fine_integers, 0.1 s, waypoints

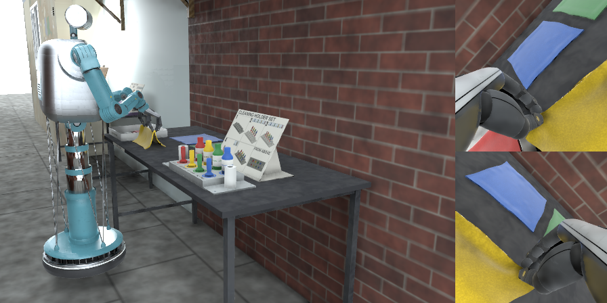R 426 -97 109, 0 0 -100, 100 -5 0, 0, tips 15 41 122, 19 57 125, 5 55 124. L 436 103 110, 0 0 -100, -100 5 0, 0, tips 17 -45 122, 22 -58 125, 5 -53 123. Base. Camera -392 -2442 532, 48 85 -22, 87 -49 0
42621,-9671,10890,-22736,-21676,92,34,1528,4053,12239,1929,5653,12501,469,5522,12376,43576,10321,11029,21678,-22707,-71,0,1732,-4450,12204,2152,-5810,12536,473,-5293,12275,0,0,0

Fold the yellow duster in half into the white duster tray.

42602,-9756,13558,-22633,-21740,38,0,1815,6010,11365,1973,4038,11828,444,5160,12183,43535,10253,13634,21770,-22613,-3,0,1793,-6082,11427,2046,-4118,11829,445,-5022,12110,11,-55,0
